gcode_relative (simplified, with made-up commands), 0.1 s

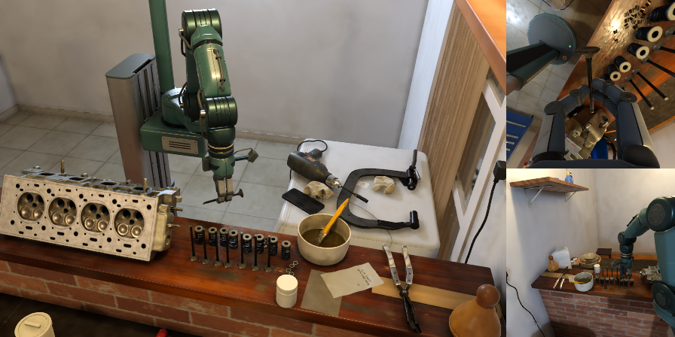R 286 -338 112, -2 -1 -100, 58 -81 0, 1, tips 0 -8 122, 10 8 123, -10 7 123. Camera 570 -1162 772, -20 81 -55, 97 24 0

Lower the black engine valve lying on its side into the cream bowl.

G91 G1 X18.2 Y-1.8 Z4.9 A-1.2 B1.6 C9.2 S0.0
